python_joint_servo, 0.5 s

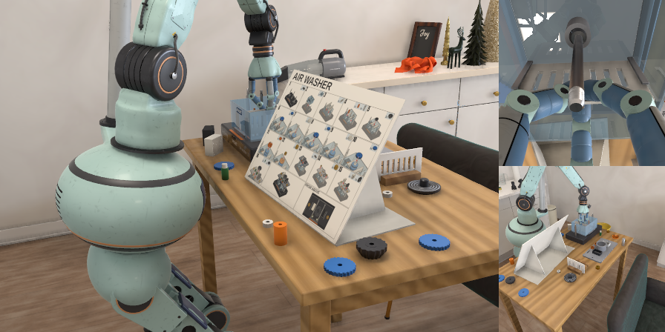R joints -37 18 118 -14 41 80, 321 231 126, 0 -9 -100, 85 -52 5, 1, tips 0 -8 146, 6 2 146, -9 5 147. Torso joints 259. Base. Camera -190 -1205 496, 28 90 -34, 95 -31 -4
arm.servo_j([-0.648, 0.309, 2.056, -0.252, 0.723, 1.389])
arm.gripper.move(0.001)
arm.move_thumb(0.000, -0.008, 0.146)
arm.move_index(0.006, 0.002, 0.146)
arm.move_middle(-0.009, 0.005, 0.147)
torso.move(0.259)
base.move(0.000, 0.000, 0.000)

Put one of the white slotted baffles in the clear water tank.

arm.servo_j([-0.647, 0.314, 2.058, -0.255, 0.714, 1.391])
arm.gripper.move(0.000)
arm.move_thumb(0.000, -0.009, 0.146)
arm.move_index(0.005, 0.002, 0.146)
arm.move_middle(-0.008, 0.005, 0.147)
